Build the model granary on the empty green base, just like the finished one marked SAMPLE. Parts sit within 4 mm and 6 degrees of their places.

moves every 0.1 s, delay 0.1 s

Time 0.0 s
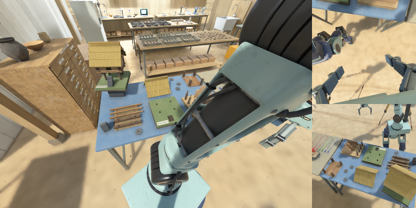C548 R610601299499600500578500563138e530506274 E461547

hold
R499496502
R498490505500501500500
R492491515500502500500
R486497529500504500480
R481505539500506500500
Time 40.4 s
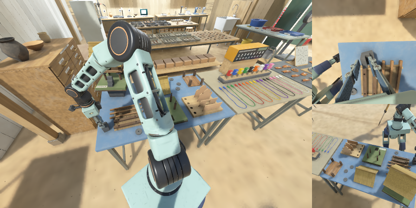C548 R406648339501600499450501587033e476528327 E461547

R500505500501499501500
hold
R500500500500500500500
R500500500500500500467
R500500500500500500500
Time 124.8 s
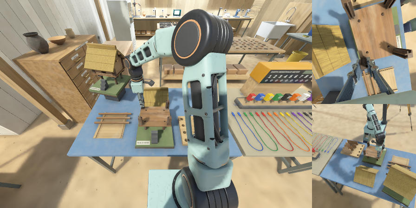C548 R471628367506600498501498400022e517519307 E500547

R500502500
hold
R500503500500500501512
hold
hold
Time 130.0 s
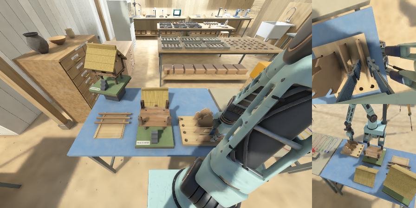C548 R580652320500600500499500400024e552509281 E500547

R500500500500500500476
hold
hold
hold
hold
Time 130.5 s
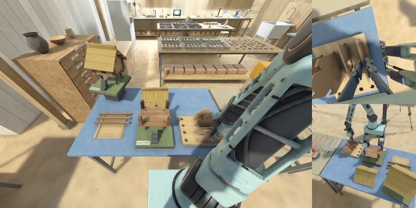C548 R580652320500600500499500400006e552509281 E500547

hold
hold
hold
R500493500
R500484500
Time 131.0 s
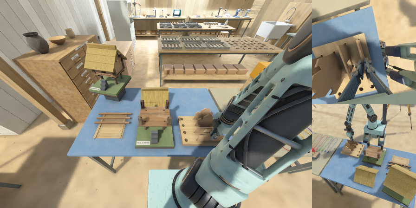C548 R580651320500600499499499400005e551508280 E500547

R499476501
R495470503
R484467509
R472466515
R464469520
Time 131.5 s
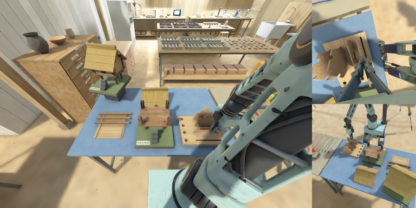C548 R573635324500600500499500400005e540504270 E500547

R461474522
R460477523
R459478523
R458479523
R458480524
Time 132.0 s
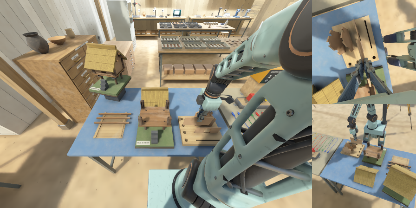C548 R551622336501600499499499400005e532502266 E500547

R458480524
R458480523500499501500
R458481523
R457481524
R457481524
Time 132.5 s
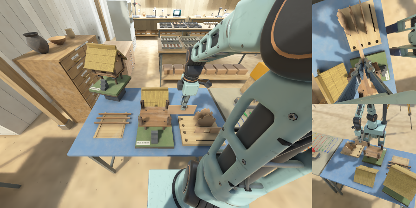C548 R528611349501600499500499400005e531503270 E500547

R458481523
R458481523
R458481523
R459482523e500507524
R460484523
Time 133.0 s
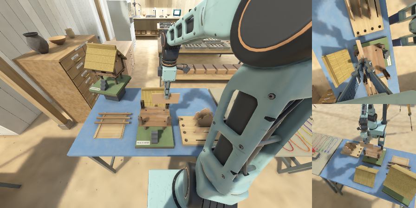C548 R505600361501600499500499400005e530506282 E500547

R466493520
R474503514
R486510508
R494514503
R500512500
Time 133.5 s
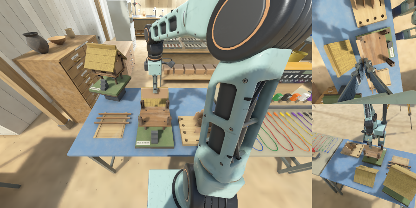C548 R493602368501600499500499400005e528509291 E500547

R501507500
R501503500
R500501500
hold
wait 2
R500502500
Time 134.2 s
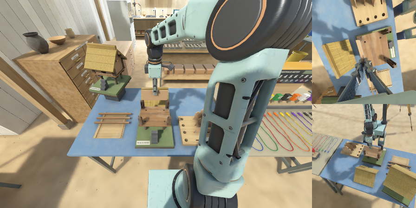C548 R493604368500600499500499400005e528510292 E500547

R501504500
R501504501
R500504501
R500506500
R500508499
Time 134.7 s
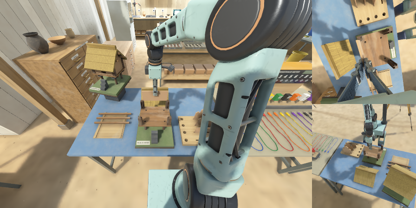C548 R493606368500600499500499400005e528510292 E500547

R500514499
R500520500
R500522500
R500523500
R500522500
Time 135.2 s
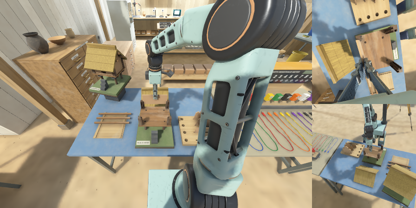C548 R493615368500600499500499400005e528512296 E500547

R500521500
R500515500
R500509500
hold
hold
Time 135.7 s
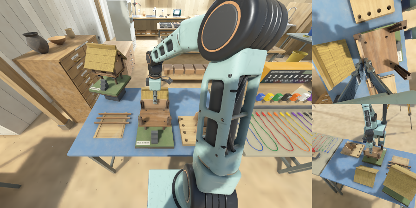C548 R493623368500600499500499400005e528513299 E500547

R500502500
hold
R500502500499500500514
hold
hold
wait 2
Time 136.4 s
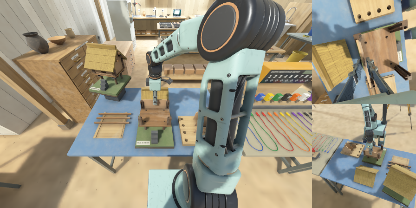C548 R493624368500600499500499400020e528513299 E500547

hold
R500492500
R500482500
R501473499e504494489
R505469498
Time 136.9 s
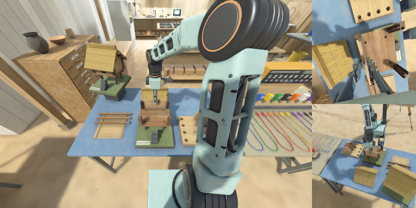C548 R493619368500600499500499400020e528512296 E500547

R519476493
R532485487
R542495483
R547501481
R549506481500500500500
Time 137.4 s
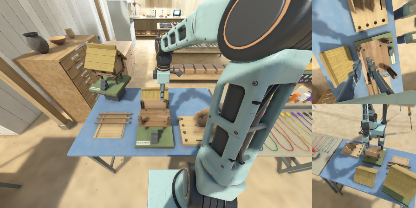C548 R509610362500600499500499400020e532506283 E500547

R548509481
R548511481
R548512481500500500503
R547513481
R547513481
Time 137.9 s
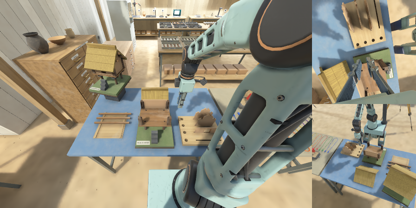C548 R535615351499600500500500400022e534504274 E500547

R547513482
R547514482
R547515481
R546515481
R546517481
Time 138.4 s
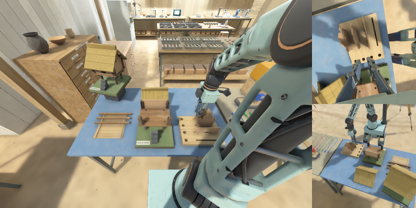C548 R561623341498600499500500400023e539504273 E500547

R544520483
R535527487e520506510
R525532490e522508512
R513528495e516506512
R504520499e509504510
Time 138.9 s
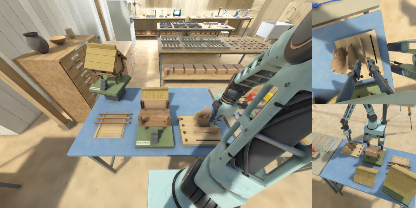C548 R579635334498600499500499400023e548507277 E500547

R499512500e505502506
R499507500500500499500
hold
R500501500
hold
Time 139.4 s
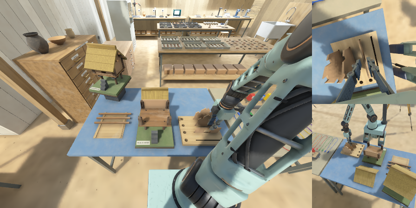C548 R580642334499600499500499400023e551508281 E500547

hold
hold
R500505501
R500511501499501499500
R500517500
R500519500
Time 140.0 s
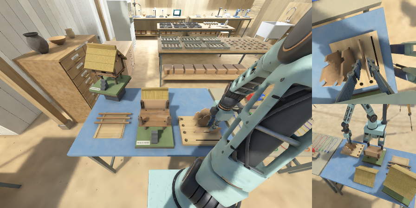C548 R580647334500600498499498400023e553510284 E500547

R501516500
R500510500
hold
R500501500
hold
